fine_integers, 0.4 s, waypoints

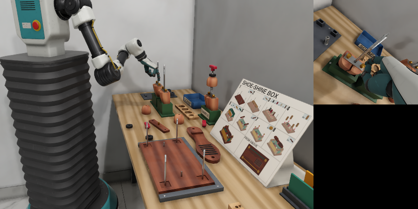R 354 -389 180, -5 7 -100, 57 -82 -9, 0, tips 33 78 95, 28 109 122, 5 41 63, -10 38 59, -22 37 54. Base. Camera -1015 -950 536, 88 33 -33, 35 -94 -1
35357,-38887,17953,-29152,-9212,417,0,3252,7770,9472,2843,10909,12165,537,4063,6347,-1001,3783,5878,-2222,3732,5444,0,0,0

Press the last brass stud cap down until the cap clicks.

34980,-37041,17892,-29206,-9249,-55,0,3278,7789,9493,2848,10962,12096,535,4008,6397,-1014,3746,5924,-2181,3752,5456,-2,1,0
